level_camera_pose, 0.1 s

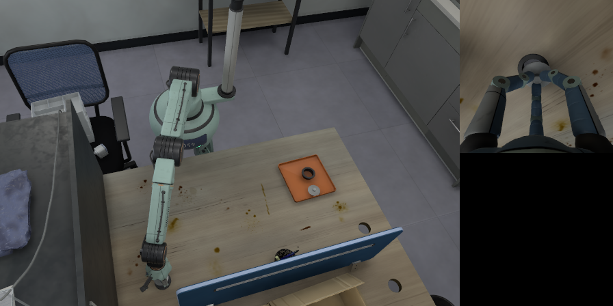R -181 1472 414, 0 100 -5, -54 4 84, 12, tips 0 -13 146, 13 8 146, -13 8 146. Base. Camera 2262, 5 82 57, 100 -6 0
R455868353500600495446504584012t500500500i500500500m500500500 B500500500

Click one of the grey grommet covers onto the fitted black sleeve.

R455871352500600495446504584000t500509496i488493494m512493494
